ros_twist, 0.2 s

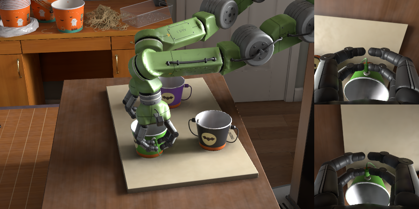R 631 26 91, 8 -11 -99, -100 5 -9, 3, tips 18 -10 131, 18 10 130, -18 11 131, -18 -11 131. L 638 217 90, -8 10 -99, 99 -5 -9, 4, tips 19 10 130, 18 -10 131, -18 -11 131, -18 11 131. Base. Camera 1007 1409 924, -26 -84 -49, -95 30 -1

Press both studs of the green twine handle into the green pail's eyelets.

right_twist: {linear: {x: 0.002, y: 0.014, z: 0.001}, angular: {x: 0.00, y: 0.00, z: 0.00}}
right_gripper: {position: 0.004}
right_thumb: {thumb_x: 0.000, thumb_y: 0.000, thumb_z: 0.000}
right_index: {index_x: 0.000, index_y: 0.000, index_z: 0.000}
right_middle: {middle_x: 0.000, middle_y: 0.000, middle_z: -0.005}
right_ring: {ring_x: 0.000, ring_y: 0.000, ring_z: 0.000}
left_twist: {linear: {x: 0.002, y: -0.007, z: -0.003}, angular: {x: 0.03, y: -0.02, z: -0.03}}
left_gripper: {position: 0.004}
left_thumb: {thumb_x: 0.000, thumb_y: 0.000, thumb_z: 0.000}
left_index: {index_x: 0.000, index_y: 0.000, index_z: 0.000}
left_middle: {middle_x: 0.000, middle_y: 0.000, middle_z: 0.000}
left_ring: {ring_x: 0.000, ring_y: 0.000, ring_z: 0.000}
cmd_vel: {linear: {x: 0.000, y: 0.000}, angular: {z: 0.00}}
